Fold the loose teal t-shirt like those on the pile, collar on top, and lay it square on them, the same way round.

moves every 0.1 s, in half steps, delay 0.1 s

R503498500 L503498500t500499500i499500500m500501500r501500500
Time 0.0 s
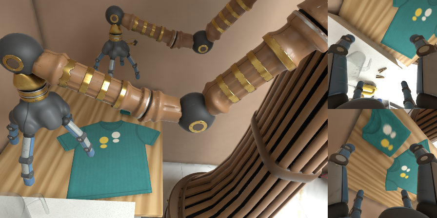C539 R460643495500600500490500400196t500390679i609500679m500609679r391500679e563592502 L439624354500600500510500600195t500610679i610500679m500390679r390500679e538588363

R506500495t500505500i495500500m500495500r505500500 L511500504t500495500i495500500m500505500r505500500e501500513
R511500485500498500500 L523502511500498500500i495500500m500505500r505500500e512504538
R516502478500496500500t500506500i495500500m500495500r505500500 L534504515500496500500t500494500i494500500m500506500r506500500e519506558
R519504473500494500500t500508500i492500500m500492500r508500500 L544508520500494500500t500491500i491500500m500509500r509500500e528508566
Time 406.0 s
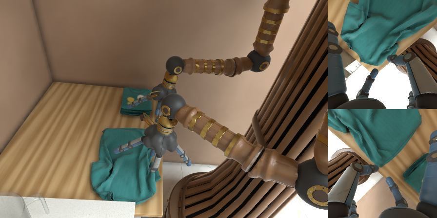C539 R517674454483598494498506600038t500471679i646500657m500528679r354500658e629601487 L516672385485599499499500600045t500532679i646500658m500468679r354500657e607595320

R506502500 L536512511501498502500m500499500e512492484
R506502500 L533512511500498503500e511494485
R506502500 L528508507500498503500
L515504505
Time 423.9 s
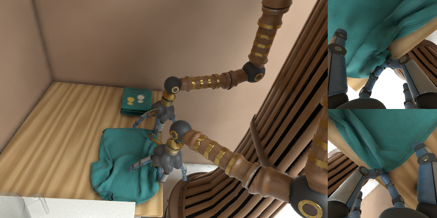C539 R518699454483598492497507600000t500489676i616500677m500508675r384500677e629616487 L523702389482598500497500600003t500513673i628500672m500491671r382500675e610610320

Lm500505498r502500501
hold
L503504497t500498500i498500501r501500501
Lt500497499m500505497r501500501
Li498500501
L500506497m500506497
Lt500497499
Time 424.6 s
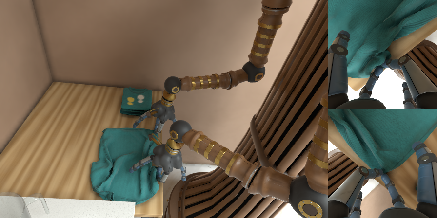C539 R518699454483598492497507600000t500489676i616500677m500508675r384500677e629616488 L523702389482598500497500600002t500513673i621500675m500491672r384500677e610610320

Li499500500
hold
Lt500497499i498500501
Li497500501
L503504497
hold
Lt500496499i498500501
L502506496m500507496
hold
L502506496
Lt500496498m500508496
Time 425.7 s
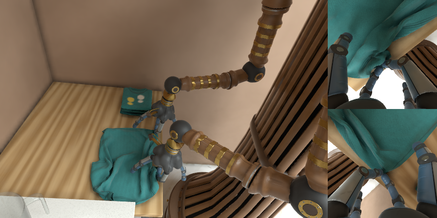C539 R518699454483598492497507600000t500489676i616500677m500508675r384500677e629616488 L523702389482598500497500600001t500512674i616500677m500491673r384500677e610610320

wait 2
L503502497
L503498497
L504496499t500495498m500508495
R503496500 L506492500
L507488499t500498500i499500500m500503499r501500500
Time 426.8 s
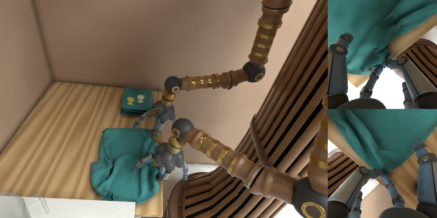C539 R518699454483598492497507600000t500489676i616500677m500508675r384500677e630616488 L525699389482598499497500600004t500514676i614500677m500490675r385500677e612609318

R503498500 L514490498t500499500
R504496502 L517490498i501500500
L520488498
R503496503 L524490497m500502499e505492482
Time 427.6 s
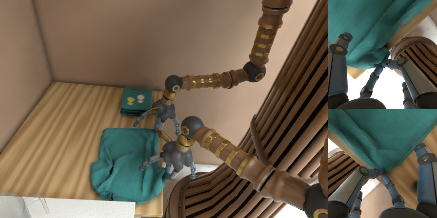C539 R518698455483598492497507600000t500489676i616500677m500508675r384500677e631616488 L534694387482598499497500600003t500513676i616500677m500490675r384500677e615606312

R504496505 L527494498
R504496505 L527494498t500499499
R505496503 L526494496e507490483
L523496499e504490483
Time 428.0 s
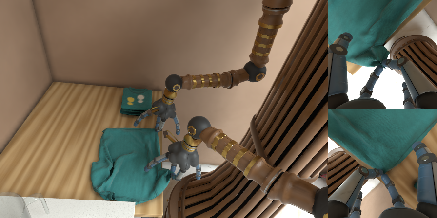C539 R519697456483598492497507600000t500489676i616500677m500508675r384500677e631616488 L539693387482598499497500600003t500513676i616500677m500490675r384500677e618604309

R503498503 L520498498
L511498498
hold
hold
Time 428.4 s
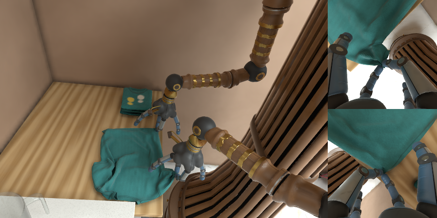C539 R519697456483598492497507600000t500489676i616500677m500508675r384500677e631615488 L542693386482598499497500600003t500513676i616500677m500490675r384500677e618603307

hold
hold
R500496500 L498490501
R500492500 L494480500502500499500
R498492501500500497500 L490476498
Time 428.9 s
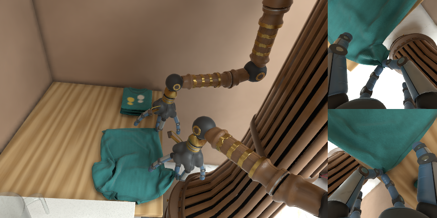C539 R519696456483598492497507600000t500489676i616500677m500508675r384500677e631615488 L542691386483598499497500600003t500513676i616500677m500490675r384500677e619603307

R497492503 L487476498
R493490501 L484474500499500498500
R493490501 L482472500e487508509
R493492501500500497500 L479472500500500497500e485508508
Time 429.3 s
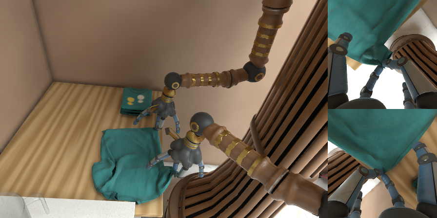C539 R518694456484598492497507600000t500489676i616500677m500508675r384500677e629616487 L538686386484599500497500600003t500513676i616500677m500490675r384500677e617604309

R493492501 L477472501500500497500e486510512
R490490501500500497500 L473474500e486510518
R490490501 L469478498500498497500t500499500e486512520
R487492501500500497500 L465480499e483514526
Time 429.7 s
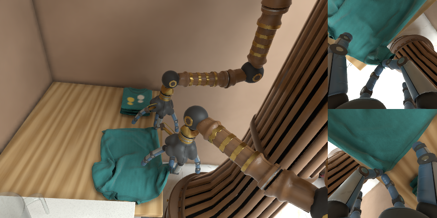C539 R516693456486599492497507600000t500489676i616500677m500508675r384500677e626616486 L533680386485599500497500600003t500513676i616500677m500491675r384500677e615606312

R484492500502500496500 L459482499499500496500e480516531
R482492500502500496500 L452482497e475518538
R479492500502500496500 L446484499500500497500t500498499m500502499e473520542
R479494500502500496500 L443486499500500497500t500499500m500501500e470522548
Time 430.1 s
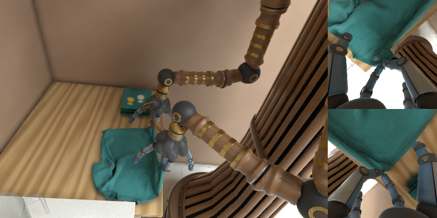C539 R512691456489599493497506600000t500489676i616500677m500508675r384500677e620617484 L523677385489599500497500600002t500512676i616500677m500491674r384500677e610610319

R477494499 L442488498499500496500t500498499m500502499e468520552
R503498500 L506500500500500500500t500504504i530500481m500494505r470500480e502500499
L532504504t500501503m500497504
Lt500500503m500498504
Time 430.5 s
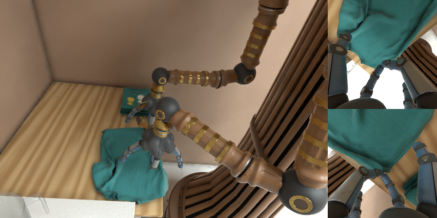C539 R509691456491599494497506600000t500489676i616500677m500508675r384500677e619617483 L518676385491600500497499600004t500513678i632500669m500490677r369500669e608611322

Lt500496500m500503501
Lt500495500m500504500
Lt500495500m500505500
R501500502 Lt500499499m500502499
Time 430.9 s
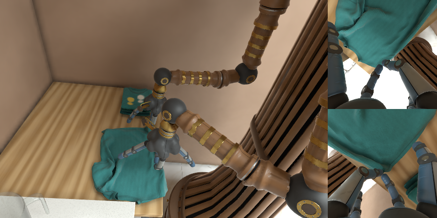C539 R510691456490599494497506600000t500489676i616500677m500508675r384500677e619617483 L518676385490600500497499600000t500509679i645500659m500491679r355500658e608611322

Lt500495497i499500500m500508496r502500502
Lt500490494i496500503m500516491r505500505
Lt500486492i492500506m500521487r508500506
Li493500506r508500506
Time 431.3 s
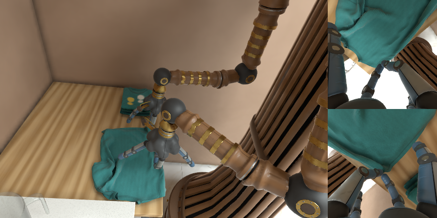C539 R510691456490599494497506600000t500489676i616500677m500508675r384500677e619617483 L518676385490600500497499600000t500508678i639500664m500493679r357500660e608611322

Li495500504r508500506
L503500500t500488493i500500499m500518488
L508504501500500503500t500494496i504500497m500509493r499500499
L514508498t500501499i506500496m500500498r492500493
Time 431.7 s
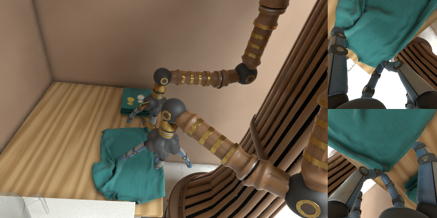C539 R510691456490599494497506600000t500489676i616500677m500508675r384500677e619617483 L518676385490599500497499600000t500508678i631500669m500494678r366500667e609611321

L517510498500500503500t500510500i515500488m500489500r489500491
L520512498500500503500t500505501i511500491m500494501
L521512500500500503500t500508501m500490501
L523514499500500503500i503500497m500495501
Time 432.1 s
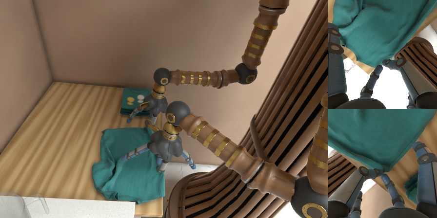C539 R510691456490599494497506600000t500489676i616500677m500508675r384500677e619617483 L522679385488599500497499600008t500514679i644500659m500487678r355500658e611609318

L524516497500500503500t500509500m500491500
L524516497500500503500t500503500m500496500e509488476
L524516500500500506500t500507500i503500497m500492500
L526516499t500503500i504500496m500496501
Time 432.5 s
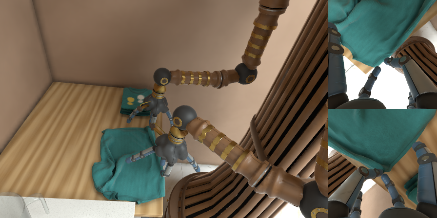C539 R510691456490599494497506600000t500489676i616500677m500508675r384500677e619617483 L527682384485599500497500600022t500521679i643500660m500479678r355500658e614607313

L526516499501500504500t500508500m500491500
L526516499501500504500t500503500m500496500
L524514500500500503500t500508500m500492500
L523514499500500503500t500503500m500496500
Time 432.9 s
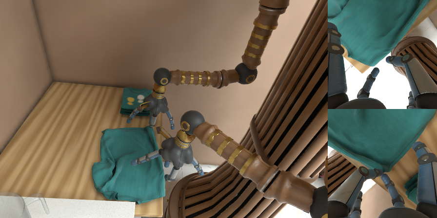C539 R510691456490599494497506600000t500489676i616500677m500508675r384500677e619617483 L532686384482598500497500600036t500528679i643500660m500472678r355500658e617605310

L520514498500500503500t500508500m500492500
L518512500500500503500t500503500m500496500e502494487
L516508500500500503500t500508500m500492500
L513506499t500511500m500489500
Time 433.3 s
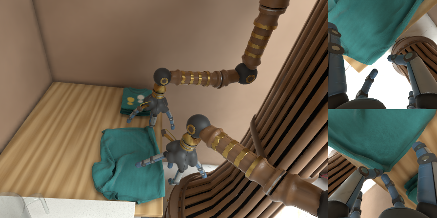C539 R510691456490599494497506600000t500489676i616500677m500508675r384500677e619617483 L535689383480598499497500600050t500535679i643500660m500465678r355500658e618603307

Lt500516500m500484500
Lt500515500m500484500
Lt500509500
hold
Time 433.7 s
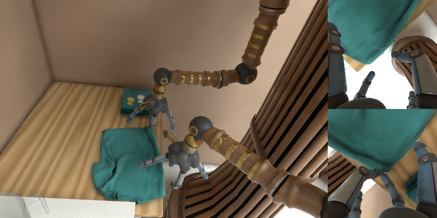C539 R510691456490599494497506600000t500489676i616500677m500508675r384500677e619617483 L536690383479598500497500600084t500553679i643500660m500448678r355500658e619603307

hold
hold
L501500502
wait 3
L494502500t500499500i503500497m500501500
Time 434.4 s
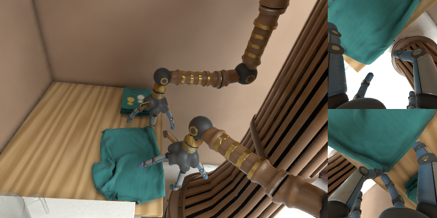C539 R510691456490599494497506600000t500489676i616500677m500508675r384500677e619617483 L536690383480598500497500600090t500554679i643500660m500445678r355500658e618603307

L486504499t500495499i501500499m500507499r502500502
L480504499t500496500i503500497m500504500r499500500
L478506496499500498500t500496500m500504500
L478508496t500496501m500503501
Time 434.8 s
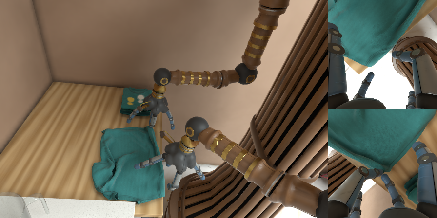C539 R510691456490599494497506600000t500489676i616500677m500508675r384500677e619617483 L532691383480598499497500600081t500550679i642500661m500449678r354500658e617604309

L479510497t500496500m500504500e485508510
L479510494499500498500t500495500m500504500e484506509
L482510497500502497500t500495500m500504500
L485512498t500495500m500504500
